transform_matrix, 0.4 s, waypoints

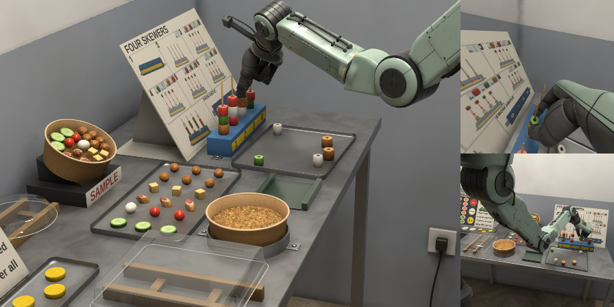R 849 39 116, 36 23 -91, 53 -85 -1, 9, tips 20 36 148, 21 75 150, 8 54 76, -13 52 67. Base. Camera -542 1154 672, 73 -56 -38, -62 -79 -2
matrix: 0.770 0.529 0.356 0.849 0.477 -0.849 0.228 0.039 0.423 -0.006 -0.906 0.116; gripper: 0.009; thumb: 0.020 0.036 0.148; index: 0.021 0.075 0.150; middle: 0.008 0.054 0.076; ring: -0.013 0.052 0.067
base: 0.000 0.000 0.000

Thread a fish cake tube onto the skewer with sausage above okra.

matrix: 0.768 0.533 0.356 0.824 0.481 -0.846 0.229 0.030 0.423 -0.005 -0.906 0.128; gripper: 0.019; thumb: 0.020 0.029 0.148; index: 0.020 0.082 0.150; middle: 0.008 0.052 0.085; ring: -0.013 0.050 0.076
